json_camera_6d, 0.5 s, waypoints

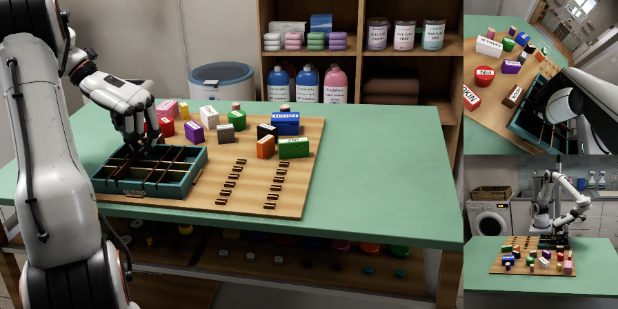R -213 -19 1126, 14 89 43, 96 -2 -26, 0, tips 21 56 176, 34 77 178, 9 76 178, -14 61 80, -31 59 73. Base. Camera 559, -8 -88 -47
{"arm": {"position": [-0.213, -0.019, 1.126], "rotation": [0.227, -0.450, 0.864, 0.964, -0.020, -0.264], "gripper": 0.000, "thumb": [0.021, 0.056, 0.176], "index": [0.034, 0.077, 0.178], "middle": [0.009, 0.076, 0.178], "ring": [-0.014, 0.061, 0.080], "little": [-0.031, 0.059, 0.073]}, "base": [0.000, 0.000, 0.000]}

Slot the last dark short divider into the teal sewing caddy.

{"arm": {"position": [-0.213, -0.018, 1.129], "rotation": [0.228, -0.450, 0.863, 0.964, -0.019, -0.264], "gripper": 0.001, "thumb": [0.022, 0.074, 0.170], "index": [0.032, 0.070, 0.175], "middle": [0.008, 0.067, 0.174], "ring": [-0.014, 0.060, 0.080], "little": [-0.030, 0.059, 0.073]}, "base": [0.000, 0.000, 0.000]}
